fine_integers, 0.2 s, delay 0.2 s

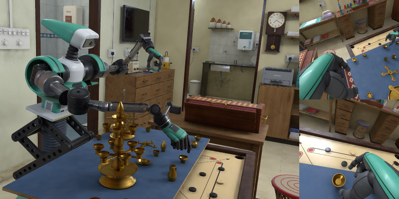R 773 -123 107, 9 35 -93, 97 -25 0, 38, tips 15 10 124, 15 83 126, 7 44 75, -10 40 66, -22 39 59. L 462 301 412, 0 -36 -93, -100 0 -1, 29, tips 14 -16 125, 15 -77 125, 7 -43 74, -10 -41 66, -22 -39 59. Base. Camera 1075 -1380 581, -34 92 -20, 93 36 6
77267,-12347,10691,-22819,-17635,-4337,3762,1509,1049,12428,1499,8264,12553,661,4358,7450,-1006,4039,6619,-2167,3881,5920,46237,30115,41230,20169,-20279,3823,2857,1449,-1646,12474,1530,-7701,12549,660,-4306,7405,-992,-4051,6626,-2154,-3869,5949,0,0,0

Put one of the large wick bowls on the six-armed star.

77456,-11758,9760,-22809,-17627,-4325,3791,1505,1056,12429,1499,8248,12552,663,4359,7371,-1010,4031,6596,-2098,3882,5845,46236,30110,41229,20168,-20278,3824,2881,1459,-1704,12472,1494,-7631,12548,661,-4307,7416,-1002,-4113,6554,-2120,-3938,5908,0,6,4
